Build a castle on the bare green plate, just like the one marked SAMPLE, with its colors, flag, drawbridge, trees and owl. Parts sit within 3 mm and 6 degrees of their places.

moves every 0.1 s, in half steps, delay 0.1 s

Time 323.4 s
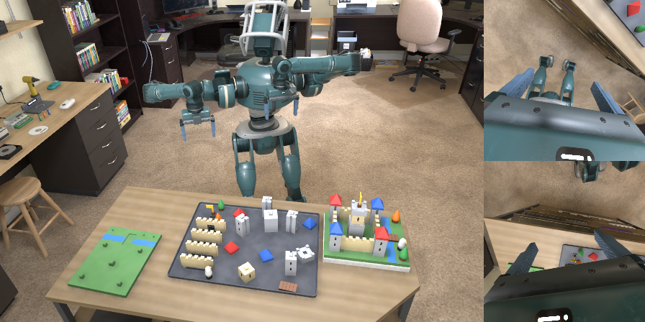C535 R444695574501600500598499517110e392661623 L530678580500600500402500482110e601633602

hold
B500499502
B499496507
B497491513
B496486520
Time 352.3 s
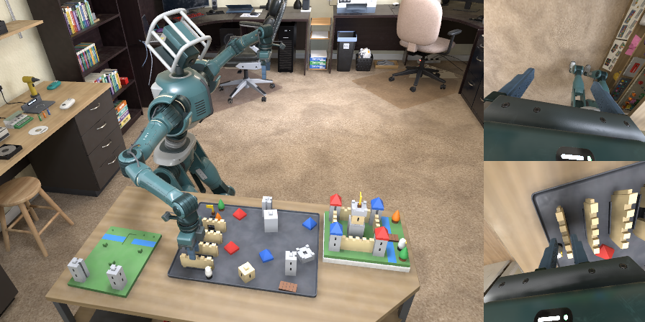C535 R444736453499600500523501597026e393676506 L523678700500600500475500403110e484656756

R500500500
hold
R500506500
R502520500
R502532502500498500500
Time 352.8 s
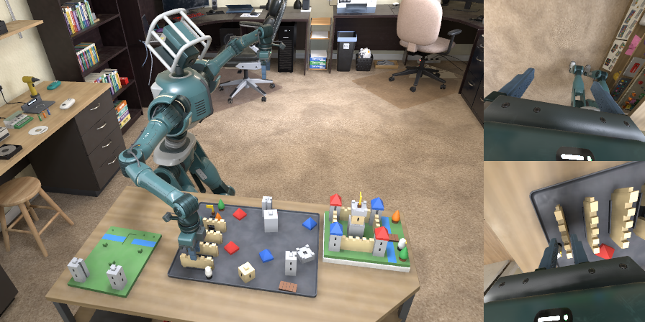C535 R444737453499600500523500597026e393675506 L523678700500600500475500403110e484656756

R500536500
R500530500500500498494
R500520500
R500510500500500500500
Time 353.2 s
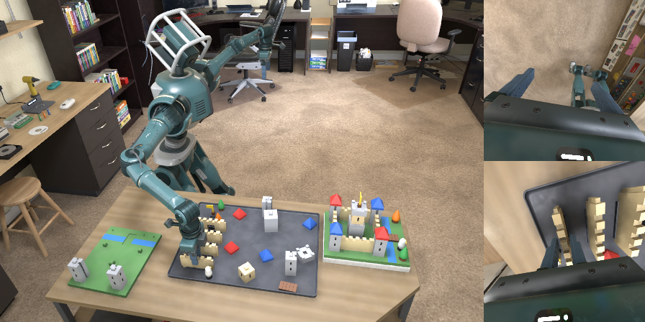C535 R444744453500600500522500598020e394675506 L523678700500600500475500403110e484656756

hold
hold
R500500500500500500480
hold
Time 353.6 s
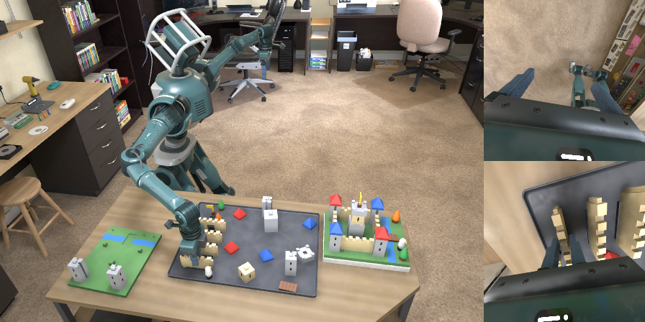C535 R444745453499600500522500598016e395675506 L523678700500600500475500403110e484656756

hold
hold
R500496500
R500472500
R496444499
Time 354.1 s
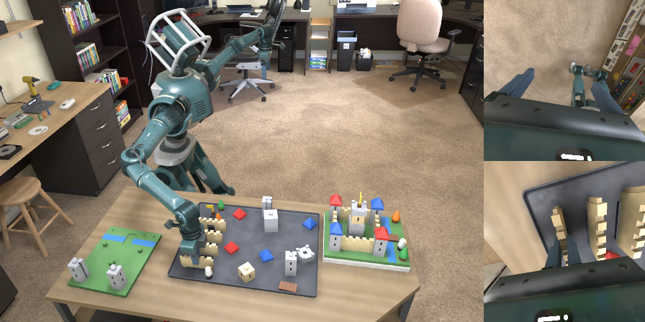C535 R444745453499600500522500598011e395675506 L523678700500600500475500403110e484656756

R487428495
R474430489
R449446478e481500505
R423462467
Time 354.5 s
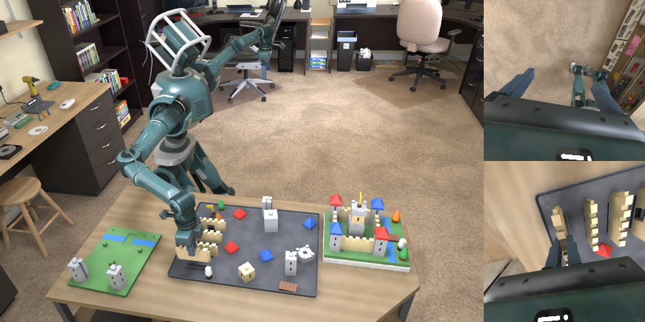C535 R442731451500600500522500598011e392676507 L523678700500600500475500403110e484656756

R405472464500502502500
R401474465
R398474468500502500500
R397472472
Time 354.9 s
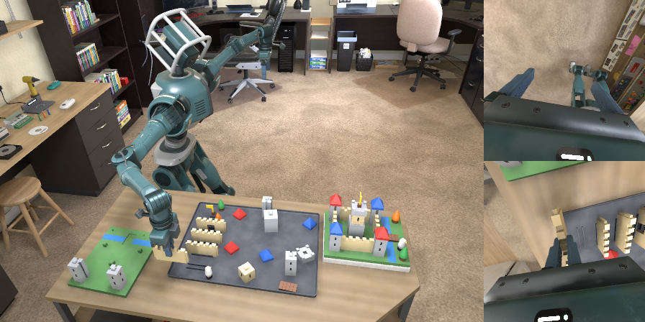C535 R424724444499600500523500597011e387677509 L523678700500600500475500403110e484656756

R396472478500502502500
R395472482500502502500e486504508
R394480488500502502500e487506506
R391490494500502502500
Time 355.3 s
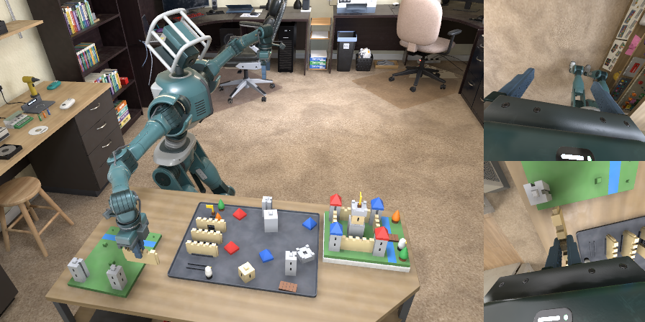C535 R402718440499600500524500597011e383678510 L523678700500600500475500403110e484656756

R391498498500502502500
R391500504500502502500
R397502509
R406504513498502502500
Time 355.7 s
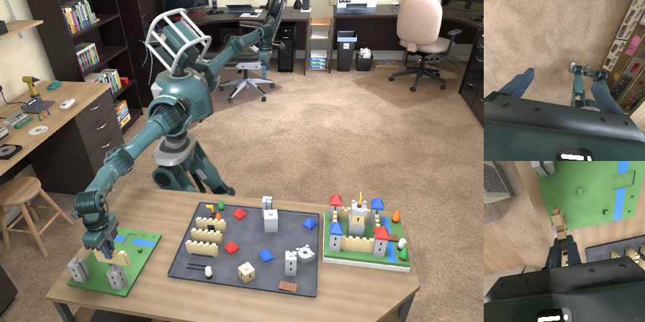C535 R379716439499600501526500597011e379677512 L523678700500600500475500403110e484656756

R433516510
R462526505500502502500
R487520502
hold
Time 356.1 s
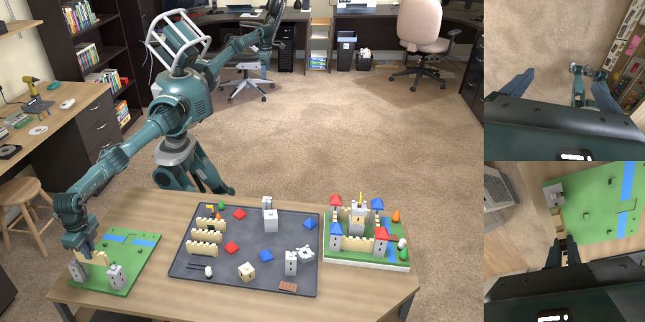C535 R364719442498600500527500596011e374678515 L523678701500600500475500403110e484656756

R500500500
hold
hold
R500502500
R500504498
